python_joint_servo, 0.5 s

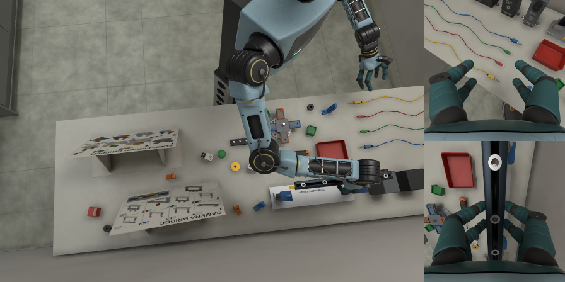R joints 44 26 -46 83 47 -92 77, 543 -158 265, 10 8 -99, 76 -65 3, 23, tips 19 -18 130, 19 21 131, -19 20 131, -19 -19 130. L joints -38 42 -1 125 14 -37 116, 399 291 208, 70 -10 -71, -15 -99 0, 67, tips 18 42 131, 19 -42 131, -19 -41 131, -19 43 131. Torso joints 931. Base. Camera 251 -576 1315, -15 18 -97, 73 68 1
right.servo_j([0.772, 0.458, -0.801, 1.446, 0.825, -1.614, 1.339])
right.gripper.move(0.023)
right.move_thumb(0.019, -0.018, 0.130)
right.move_index(0.019, 0.021, 0.131)
right.move_middle(-0.019, 0.020, 0.131)
right.move_ring(-0.019, -0.019, 0.130)
left.servo_j([-0.666, 0.737, -0.017, 2.190, 0.239, -0.654, 2.016])
left.gripper.move(0.067)
left.move_thumb(0.018, 0.042, 0.131)
left.move_index(0.019, -0.042, 0.131)
left.move_middle(-0.019, -0.041, 0.131)
left.move_ring(-0.019, 0.043, 0.131)
torso.move(0.931)
base.move(0.000, 0.000, 0.000)

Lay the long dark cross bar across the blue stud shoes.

right.servo_j([0.712, 0.539, -0.775, 1.405, 0.846, -1.524, 1.237])
right.gripper.move(0.008)
right.move_thumb(0.019, 0.010, 0.116)
right.move_index(0.019, -0.025, 0.099)
right.move_middle(-0.019, -0.025, 0.097)
right.move_ring(-0.019, 0.025, 0.100)
left.servo_j([-0.667, 0.737, -0.016, 2.190, 0.239, -0.654, 2.016])
left.gripper.move(0.068)
left.move_index(0.019, -0.043, 0.131)
left.move_middle(-0.019, -0.042, 0.130)
